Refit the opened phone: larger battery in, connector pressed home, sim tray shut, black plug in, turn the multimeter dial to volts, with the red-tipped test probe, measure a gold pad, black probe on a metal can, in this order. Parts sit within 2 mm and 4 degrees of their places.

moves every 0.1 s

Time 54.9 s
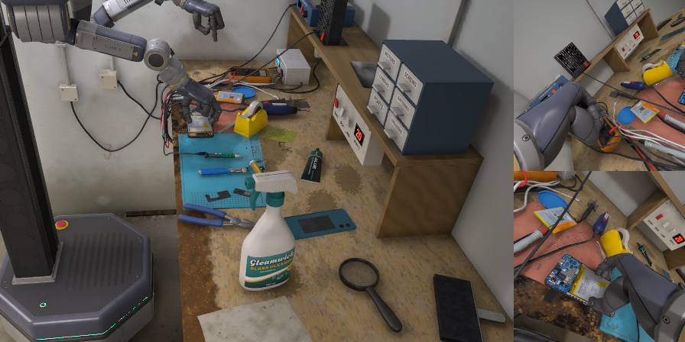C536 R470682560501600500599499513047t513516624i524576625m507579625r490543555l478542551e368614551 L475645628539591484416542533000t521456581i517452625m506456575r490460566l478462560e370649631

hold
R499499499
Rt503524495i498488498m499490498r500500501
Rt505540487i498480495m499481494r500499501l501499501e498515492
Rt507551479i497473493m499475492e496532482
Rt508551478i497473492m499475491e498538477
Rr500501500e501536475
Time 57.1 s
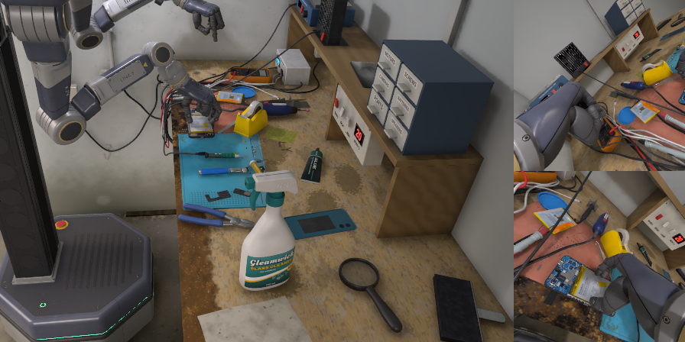C536 R470681560501600501599499513046t511517624i523576626m506580625r490543556l478542551e389659506 L475645628539591484416542533000t521456581i517452625m506456575r490460566l478462560e370649632

Rt504499500i500504500m500501500r500499506l501497506
Rt504495500i500507500m500503500r500498508l501498507
Rt503493500i500507500l500499504
Rt501494500i500504500l500500503
Rt500498500r500500502
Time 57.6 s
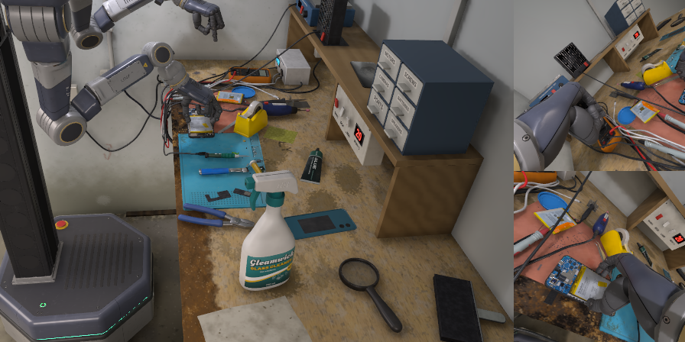C536 R470681560501600501599499513057t515511624i524583625m506582625r490540565l479539559e389659506 L475645628539591484416542533000t521456581i517452625m506456575r490460566l478462560e370649632

Ri500499500
Rt500501500
hold
R499498499
hold
R499494499
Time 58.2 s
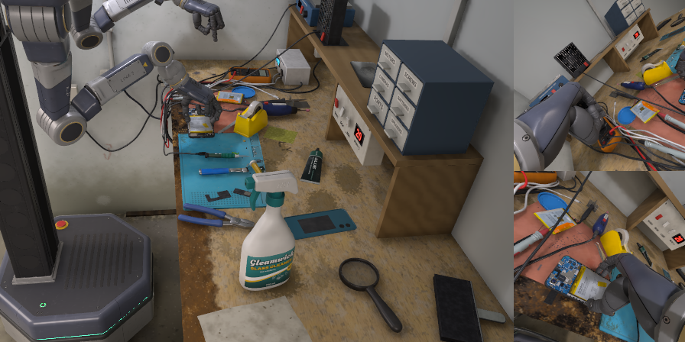C536 R470681560501600501599499513056t515511624i524582625m506582625r490540566l479539560e389659506 L475645628539591484416542533000t521456581i517452625m506456575r490460566l478462560e370649632

R500489498
R500484491 L498501494
R501481482 L497504488
R501482470500501500500 L494507478500499501500
R501484461500502501500 L492510469501499501500
